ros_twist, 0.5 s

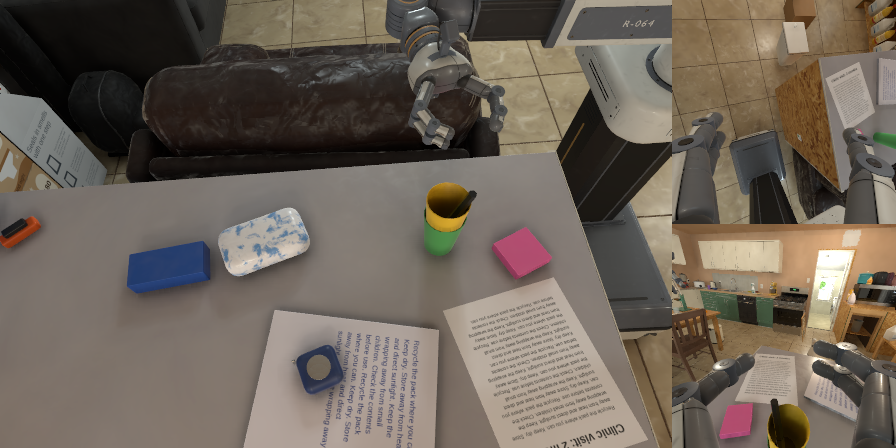R 267 -624 304, 95 27 -13, 29 -95 11, 60, tips 0 -39 138, 12 38 139, -12 38 139. L 547 -54 318, 22 -34 -92, -25 -93 28, 126, tips 0 75 145, 12 -74 147, -12 -74 147. Camera 670 -778 777, -50 -7 -87, 2 100 -9

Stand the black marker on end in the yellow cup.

finished: true
